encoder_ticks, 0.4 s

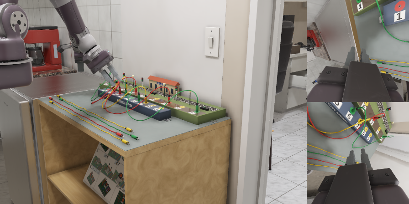R joints -30 10 66 74 -68 36 37, 469 -91 147, 46 -37 -81, 64 -49 59, 21. L joints -1 22 50 77 -69 36 34, 505 302 149, 24 54 -81, -38 -72 -59, 21. Torso joints 822. Base. Camera -167 -1174 408, 58 77 -27, 80 -61 -1
1701,2161,2801,2891,1270,2461,2473,21,2036,2303,2620,2921,1266,2452,2430,21,822,0,0,2048

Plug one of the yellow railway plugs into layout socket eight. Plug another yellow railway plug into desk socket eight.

1745,2278,2732,2904,1364,2590,2112,21,1997,2370,2562,3014,1253,2539,2157,21,826,0,0,2048
